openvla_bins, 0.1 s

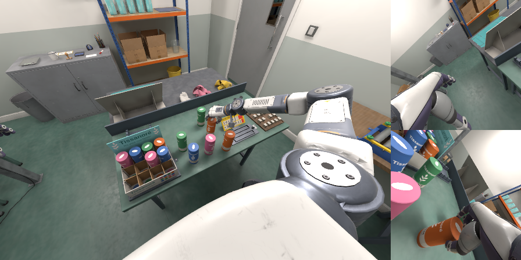R 106 -59 837, -9 39 92, -95 -30 3, 35, tips 15 11 124, 15 79 126, 6 43 64, -10 41 57, -21 40 52. L -688 45 471, 0 65 76, 53 64 -55, 96, tips 15 12 123, 21 -106 124, 4 -106 125, -13 -107 122, -28 -104 102. Base. Camera 737, 0 -65 -76

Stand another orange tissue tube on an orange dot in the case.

126 121 118 128 128 128 54 128 128 128 128 128 128 128 129 127 128 128 128 128 128 128 128 128 128 128 128 128 255 128 128 128 128 128 128 128 128 128 128 128 128 128 128 128 128 128 128
